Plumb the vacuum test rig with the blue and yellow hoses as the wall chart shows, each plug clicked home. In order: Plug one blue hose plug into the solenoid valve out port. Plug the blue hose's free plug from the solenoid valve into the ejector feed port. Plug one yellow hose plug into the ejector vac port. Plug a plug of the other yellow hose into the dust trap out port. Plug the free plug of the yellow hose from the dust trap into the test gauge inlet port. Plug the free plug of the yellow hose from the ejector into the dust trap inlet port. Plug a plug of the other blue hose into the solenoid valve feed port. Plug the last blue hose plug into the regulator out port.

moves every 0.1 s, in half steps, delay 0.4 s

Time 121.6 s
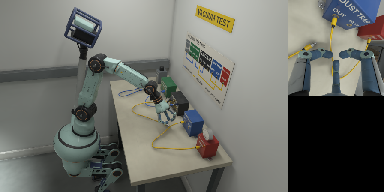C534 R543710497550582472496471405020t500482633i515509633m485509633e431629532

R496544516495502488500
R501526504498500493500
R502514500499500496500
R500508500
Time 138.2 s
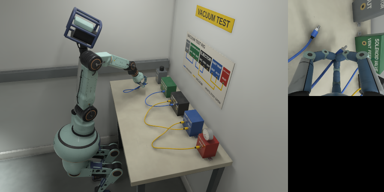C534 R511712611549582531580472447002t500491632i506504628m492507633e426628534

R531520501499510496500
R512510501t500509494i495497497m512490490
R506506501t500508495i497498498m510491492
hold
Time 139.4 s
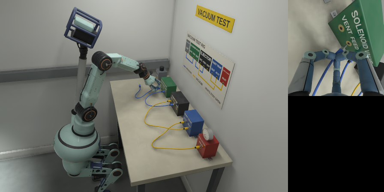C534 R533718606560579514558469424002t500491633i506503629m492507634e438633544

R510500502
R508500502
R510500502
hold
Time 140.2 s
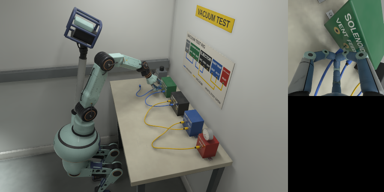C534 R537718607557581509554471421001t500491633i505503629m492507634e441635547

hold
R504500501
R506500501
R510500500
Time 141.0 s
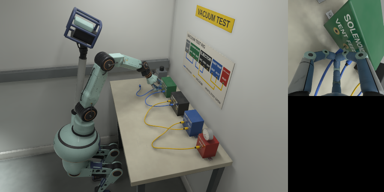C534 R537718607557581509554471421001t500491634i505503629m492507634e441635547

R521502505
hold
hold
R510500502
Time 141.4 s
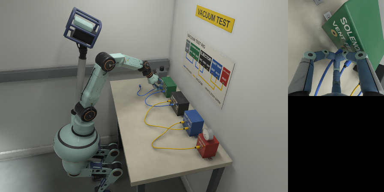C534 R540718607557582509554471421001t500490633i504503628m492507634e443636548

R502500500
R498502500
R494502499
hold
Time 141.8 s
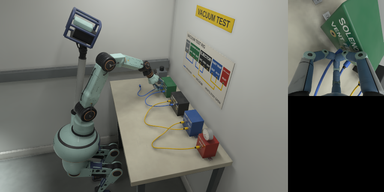C534 R540718607557582509555471422001t500490633i505503628m492507634e443636548

R496500499t500511492i493496495m514489488
Rt500512491i492495493m515488486
hold
Ri492495493
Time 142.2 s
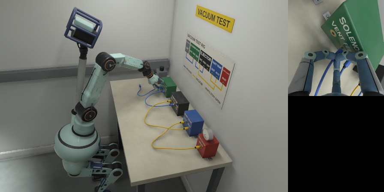C534 R539718607558581510554471421001t500491634i505503629m492507634e442635548

R500500500
hold
hold
hold
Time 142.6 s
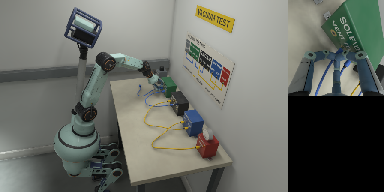C534 R539718607558581510554471421001t500491634i505503629m493507634e442635548

hold
R498500500t500510492i494496495m513490488
Rt500502496i501500499m504495493
Rt500493498i508504502m495500497
Rt500491499i510506503m492502498
Rt500490501i509506504m491502500
Rt500495501i507504503m493502501
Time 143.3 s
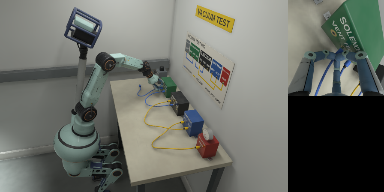C534 R539718607558581510554471421001t500491634i505503629m493507634e442635548

Rm497501501
Rt500501500i501500500
R498498500m501500500
R496494499
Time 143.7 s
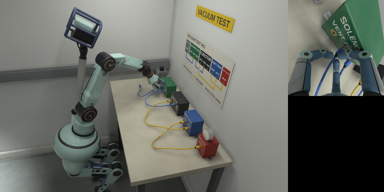C534 R539718607558581510554471421018t500482633i514508632m485509632e442635548

R490482500499500506500
R481466502499496512500
R458462511496474516500
R431468522495444513500
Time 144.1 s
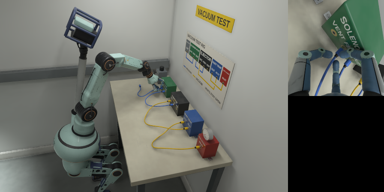C534 R539717607558581509554471421020t500482633i516509632m484509633e442635547

R419478528498424510500
R427488528501418502500
R436498526504418499500
R441502525507420498500
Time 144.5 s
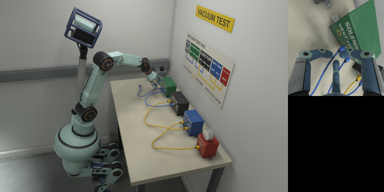C534 R529710609547587518572474436020t500482633i516509632m484509633e437632543

R442508527509420498500
R442516529509418498500
R448534529515420499500
R458554527522426501500
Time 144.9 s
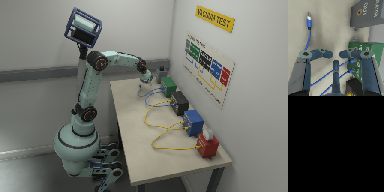C534 R514709616529586542596474488020t500482633i516509632m485509633e431629537

R474556521522444501500
R489542512516470500500
R497524505510488500500
R500514502506496501500
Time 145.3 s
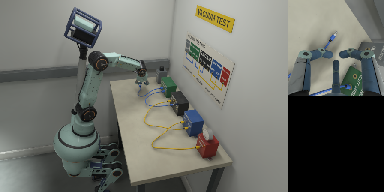C534 R501716622500580560587471540020t500482633i516509632m485509633e436631540

R500508500
hold
R500500500500498500500
hold
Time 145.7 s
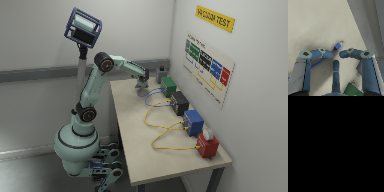C534 R500722624490575566580467549020t500482633i516509632m485509633e441634543

hold
R500502502
R497508512
R494512523500498500500
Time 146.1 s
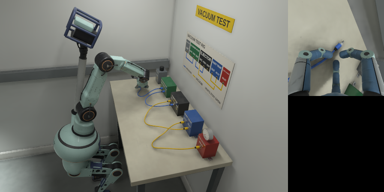C534 R500722624490574566580467550020t500482633i516509632m485509633e442634543

R493514529
R493516529500498500500
R495518519
R500520510
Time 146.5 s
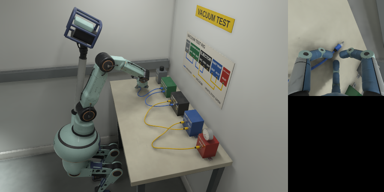C534 R499724627489575566580467551020t500482633i516509632m485509633e443635544

R499518504
R500514500
R500514500500498500500t500504500i496498500m503497500
Rt500504501
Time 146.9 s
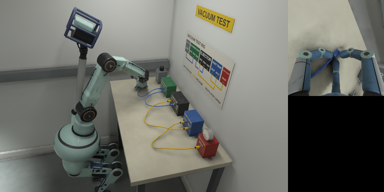C534 R498728631489575566579467551020t500482633i516509632m485509632e445636547

Ri496498500
Rt500503501i496498500m502496501
Rt500503501i496498500m502496501
Rt500499501i499500500m502496501
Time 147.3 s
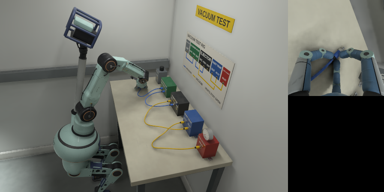C534 R498728631488575565579467552014t500487631i514508633m488510632e445637547

Rt500501499i497498498m501497498
Rt500502498i494497496m503496496
R499506504
R499498504i495497497
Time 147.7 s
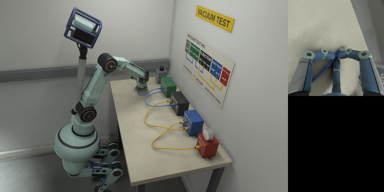C534 R498728631488575566579467552010t500489633i512507633m490508633e445637547

R500486502t500503498m503496497
R500470502t500504498i495497498m504496497
R500464500t500505497i496498498m505495496
R500466500i496497498m506495496
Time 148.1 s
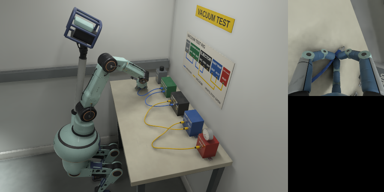C534 R498728631488575565579467552008t500488632i510506631m490507632e445637547

R500476500t500506496i495497497m507494495
Rt500507496i494497497m508494494
Rt500507495i495497497m509493493
R500500500
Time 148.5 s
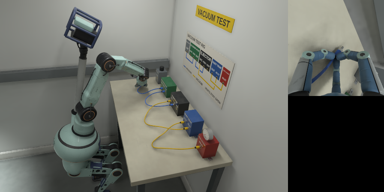C534 R498722632488575566579467552006t500488633i508505630m490507632e443635545

hold
R500498500500502500500
R501484502496512499500
R504468507490524500500
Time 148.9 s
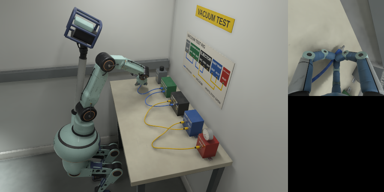C534 R498720632488575566579467552002t500489632i505503628m491507632e442635545

R512466517488538499500
R519476525488550499500
R522484530490556500500t500508495i496497497m510493492
R522488530494558501500t500509494i494497496m511492491
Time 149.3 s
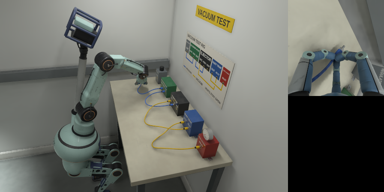C534 R499717632494577564583468545002t500489632i505503628m491507632e440633544

R520492527496556501500t500510494i493496496m512491490
R519496525498554500500t500511493i493495495m513491489
R517500525500550498500
R517500525502550499500i492495494m514490488
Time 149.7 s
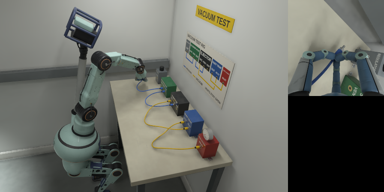C534 R504713638518581555595471512002t500490632i505503628m491507633e436632544

R519500525502552499500
R521502526503556497500t500510493i493496495m512490489
R524504526504558493500t500511492i492495494m514490488
R528506527504558491500
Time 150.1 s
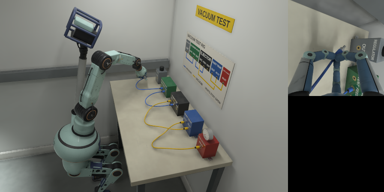C534 R508712643538581544592471475002t500490633i504503629m491507633e437633549

R533512526505558487500
R536520523504554484500
R531522516504538484500
R523520508501520488500
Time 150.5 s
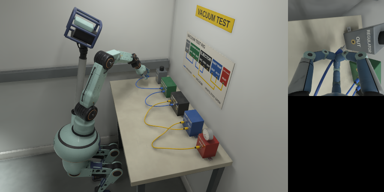C534 R514713649556579527573469439001t500491633i504503629m491508633e440638559

R514512501500510492500t500510493i493495495m512490489
R506510499t500508495i496497498m510492492
R502504499500502498500
Ri495497497
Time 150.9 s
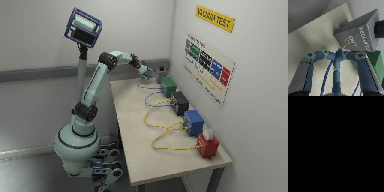C534 R521717652568572511550465420001t500491633i504503629m492508633e443644570

hold
hold
R510500500498498510500
R518500500498498518500
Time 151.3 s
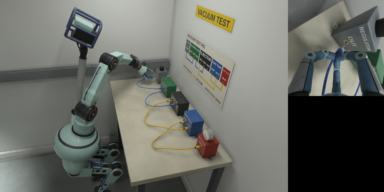C534 R522718652570571510547465419002t500491633i504503629m492508634e443645571

R520500501499498514500
R514500503
R510498502
R508498502
hold
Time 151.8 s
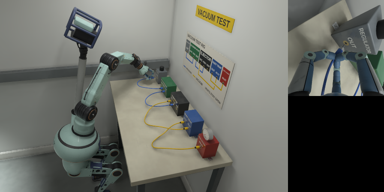C534 R525718652564576509550467420002t500491633i504503629m492508634e445647572

Rt500510494i494496496m512491490
Rt500510493i493495495m513490489
Rt500511491i491494493m514489487
hold
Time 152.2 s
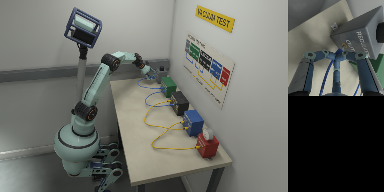C534 R526718652563577510551468420002t500491633i504503629m491508634e446648573

R504500501
R506500499t500512492
R510502500
R512500503
R517500504
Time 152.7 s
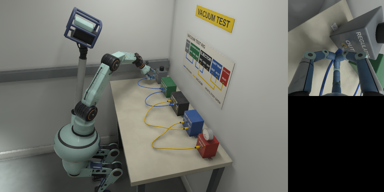C534 R526718652563577510551468420001t500491633i504503629m491508634e446648573

R524500504
R528502505
R530502505
R524500504
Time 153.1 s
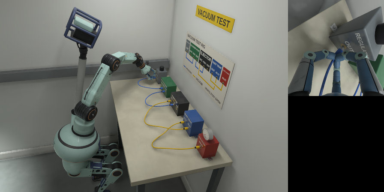C534 R527718653563577510551468420001t500491633i504503629m491508634e447648573

hold
hold
R513502499
R503502497
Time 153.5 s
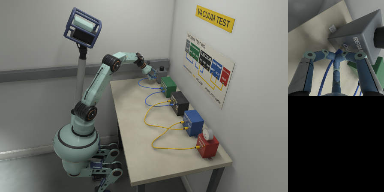C534 R529717654563577510552468421002t500490633i502502629m489507634e448650575

R499502496
R497502495
hold
R499502498
hold
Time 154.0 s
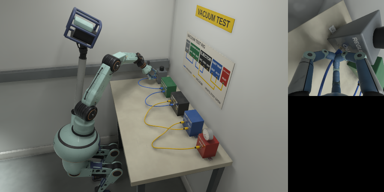C534 R529717653563577510551468420001t500490633i503503629m490507634e447649574

hold
hold
R500500498t500507494i496497496m510492490
Rt500498498i505502501m501497496
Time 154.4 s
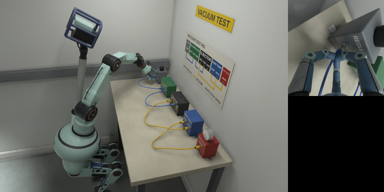C534 R529718653563577510551468420001t500491633i504503629m491508634e447649574

Rt500492499i511506503m494501498
R500500500t500491500i511506504m492502499
Ri510506504m492502500
Rt500497500m496502500
Ri502501500m499500500
hold
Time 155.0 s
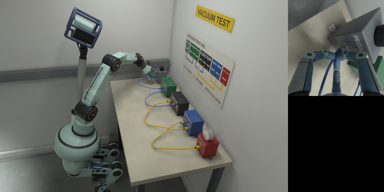C534 R529718653563577510551468420008t500486632i509505630m489507632e447649574

R498496500
R494490499
R488476497
R481460491
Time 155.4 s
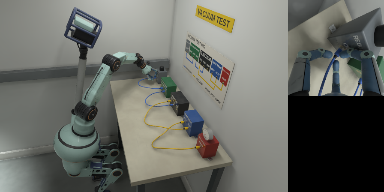C534 R529718653563577510551468420021t500481632i516509633m484509632e447649574

R465440473
R447424454t500494500i506503500m495503500
R435420439t500486501i513507501m487508501
R432424434
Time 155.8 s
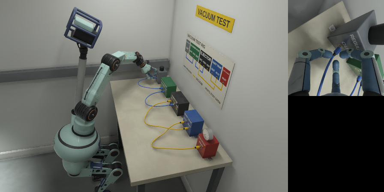C534 R526712652564577510551468420021t500481632i516509632m484509632e445646571

R433430438t500491501
R438438450
R454454468
R474474488
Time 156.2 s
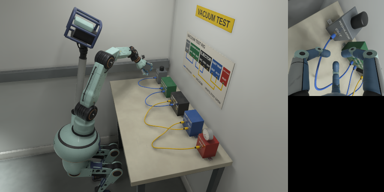C534 R513696640564576510551468420042t500470633i525514633m475514633e436635556

R488488497
hold
hold
hold
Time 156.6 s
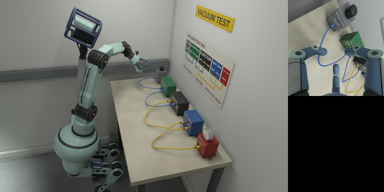C534 R503686632564576510551468420050t500467634i528516633m471517633e431631546

hold
hold
hold
hold
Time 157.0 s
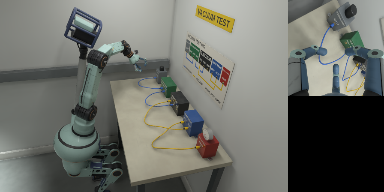C534 R502685632563577510551468420050t500467634i528516633m471517633e431631546

hold
hold
hold
hold
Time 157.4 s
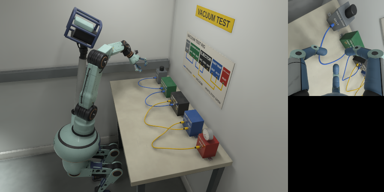C534 R502685632563577510551468420050t500467634i528516633m471517633e431631546

hold
hold
hold
hold
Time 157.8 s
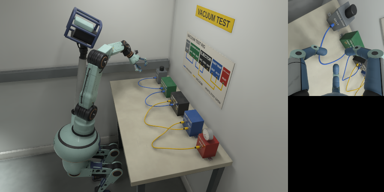C534 R502685632563577510551468420050t500467634i528516633m471517633e431631546

done
